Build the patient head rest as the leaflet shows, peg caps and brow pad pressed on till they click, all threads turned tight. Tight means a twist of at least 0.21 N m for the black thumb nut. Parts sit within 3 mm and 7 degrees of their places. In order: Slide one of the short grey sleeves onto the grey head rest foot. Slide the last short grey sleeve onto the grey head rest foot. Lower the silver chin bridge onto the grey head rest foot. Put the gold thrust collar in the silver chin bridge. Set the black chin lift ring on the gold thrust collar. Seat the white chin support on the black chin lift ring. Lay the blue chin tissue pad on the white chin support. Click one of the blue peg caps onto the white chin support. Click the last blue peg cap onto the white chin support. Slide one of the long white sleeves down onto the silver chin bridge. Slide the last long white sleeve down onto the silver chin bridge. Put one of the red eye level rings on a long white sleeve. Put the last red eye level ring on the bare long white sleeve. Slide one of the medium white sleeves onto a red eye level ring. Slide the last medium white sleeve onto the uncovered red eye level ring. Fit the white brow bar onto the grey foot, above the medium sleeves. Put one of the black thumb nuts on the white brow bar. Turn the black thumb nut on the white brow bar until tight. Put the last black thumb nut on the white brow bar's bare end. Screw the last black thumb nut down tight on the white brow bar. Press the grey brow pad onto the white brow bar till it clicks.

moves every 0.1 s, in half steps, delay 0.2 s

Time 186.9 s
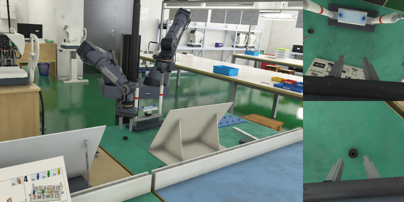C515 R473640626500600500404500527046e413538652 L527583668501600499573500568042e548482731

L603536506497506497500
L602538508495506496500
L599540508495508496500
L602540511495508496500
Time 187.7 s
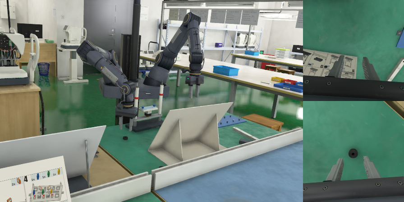C515 R473640626500600500404500527046e413538652 L572600670504600493580500560042e563488732

L604536512495506496500
L601536512495508496500
L601536512495508496500
L602536511495508496500
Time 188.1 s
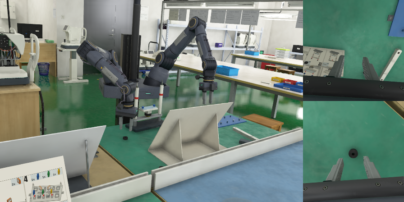C515 R473640626500600500404500527046e413538652 L594608672506599491583500556042e571494731

L599534511495508496500
L598534513494506498500
L601534512494506498500
L601534512495508496500
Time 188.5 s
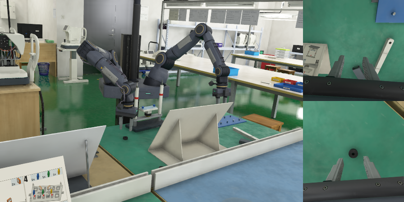C515 R473640626500600500404500527046e413538652 L617616674507599487586500550042e582503731

L599534511495508496500
L599534511495506496500
L586528511497506497500
L569522510497504497500
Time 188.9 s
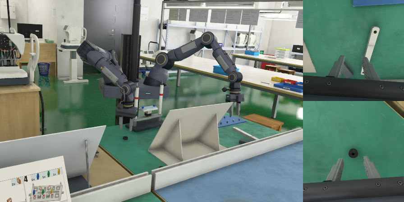C515 R473640626500600500404500527046e413538652 L639625676508598484589500545042e594515733

L548516508497502497500
L527508504498502499500
L513502503
hold
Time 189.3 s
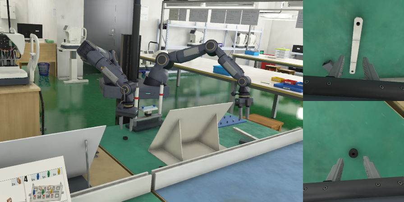C515 R473640626500600500404500527046e413538652 L653630678508598481590500543042e600528734

hold
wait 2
L497496500
L496496499
L496496499
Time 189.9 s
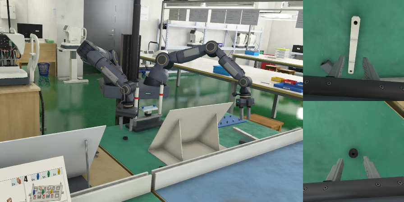C515 R473640626500600500404500527046e413538652 L655630678508598481591500543042e601529734

hold
hold
L498508499
L500524497
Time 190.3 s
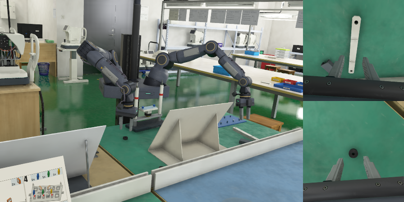C515 R473640626500600500404500527046e413538652 L654630678509598481591500543042e601529734

L502546491
L503562490
L503566490
L505560491
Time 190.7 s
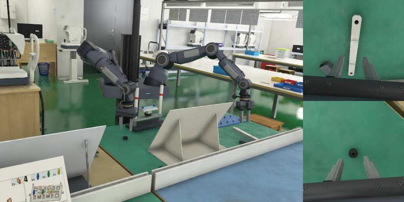C515 R473640626500600500404500527046e413538652 L655635677509598481590500543042e602534732

L503550493
L502536494
L501522496
L500512497
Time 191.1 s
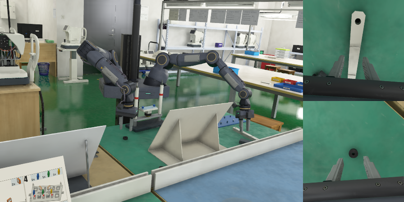C515 R473640626500600500404500527046e413538652 L656649674508598482591500542042e603546728

hold
hold
L497496500498500499460
L497498500498500499460
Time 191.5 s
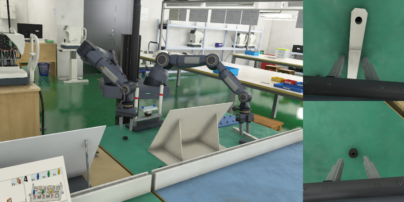C515 R473640626500600500404500527046e413538652 L656653673508598482591500543042e603550727

L497498503500500500460
hold
hold
L499496502500500500469
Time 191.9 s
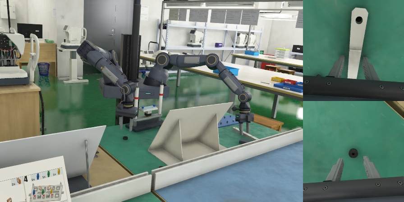C515 R473640626500600500404500527046e413538652 L656653673509598481591500542042e603549727

hold
hold
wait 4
L497480500e502492507
L494462501
